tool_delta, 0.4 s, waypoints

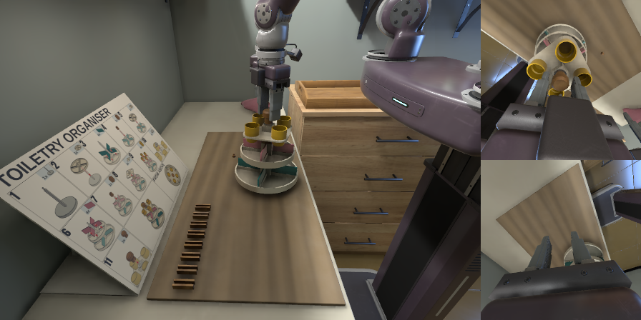R 81 240 836, 0 100 0, 94 -1 -34, 40. L 71 224 602, 0 100 1, -46 -1 89, 45. Base. Camera 449, -1 52 85, 100 2 0

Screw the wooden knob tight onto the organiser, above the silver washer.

R500500500500500500500 L500500500500501398500 B500500500
